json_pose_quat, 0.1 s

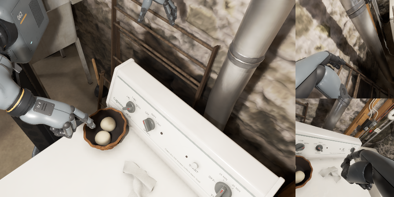R 382 -473 317, 0 0 -100, 100 0 0, 0, tips 38 79 94, 30 113 120, 6 39 71, -13 37 68. L 606 -22 342, 0 0 -100, -100 0 0, 96, tips 17 13 122, 29 -106 123, 6 -107 125, -18 -107 121. Camera 620 -794 883, -4 61 -79, 100 5 -1
{"right": {"position": [0.382, -0.473, 0.317], "rotation": [0.000, -0.707, -0.707, 0.000], "gripper": 0.000, "thumb": [0.038, 0.079, 0.094], "index": [0.030, 0.113, 0.120], "middle": [0.006, 0.039, 0.071], "ring": [-0.013, 0.037, 0.068]}, "left": {"position": [0.606, -0.022, 0.342], "rotation": [0.000, 0.707, -0.707, 0.000], "gripper": 0.096, "thumb": [0.017, 0.013, 0.122], "index": [0.029, -0.106, 0.123], "middle": [0.006, -0.107, 0.125], "ring": [-0.018, -0.107, 0.121]}}

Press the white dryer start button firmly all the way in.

{"right": {"thumb": [0.035, 0.077, 0.095], "index": [0.029, 0.110, 0.121], "middle": [0.006, 0.040, 0.066], "ring": [-0.013, 0.037, 0.061]}}
